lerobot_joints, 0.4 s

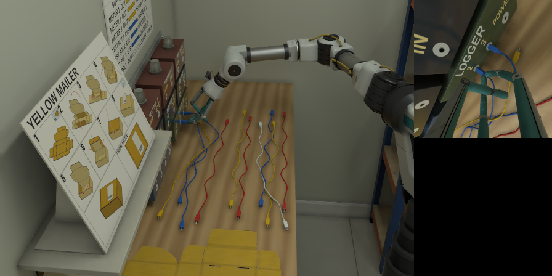R joints 112 97 -109 82 -98 49 10, 560 -716 62, 57 -23 -79, -73 31 -61, 37, tips 0 53 154, 7 9 197, -8 7 201. Torso joints 257. Base. Camera 891 945 1038, -20 -82 -53, -97 26 -3
{"j1.pos": 112.0, "j2.pos": 97.3, "j3.pos": -108.6, "j4.pos": 82.3, "j5.pos": -97.7, "j6.pos": 48.5, "j7.pos": 10.5, "grip.pos": 21, "thumb_x.pos": 0.0, "thumb_y.pos": 53.0, "thumb_z.pos": 154.4, "index_x.pos": 6.7, "index_y.pos": 8.6, "index_z.pos": 197.3, "middle_x.pos": -7.7, "middle_y.pos": 6.7, "middle_z.pos": 201.2, "t1.pos": 256.9, "forward.pos": 0.0, "left.pos": 0.0, "turn_left.pos": 0.0}

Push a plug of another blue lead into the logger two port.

{"j1.pos": 116.4, "j2.pos": 103.8, "j3.pos": -104.0, "j4.pos": 92.6, "j5.pos": -99.7, "j6.pos": 57.1, "j7.pos": 7.6, "grip.pos": 22, "thumb_x.pos": 0.0, "thumb_y.pos": 53.4, "thumb_z.pos": 154.7, "index_x.pos": 8.0, "index_y.pos": 7.2, "index_z.pos": 198.4, "middle_x.pos": -10.3, "middle_y.pos": 5.8, "middle_z.pos": 199.1, "t1.pos": 257.6, "forward.pos": 0.1, "left.pos": 0.1, "turn_left.pos": 0.0}
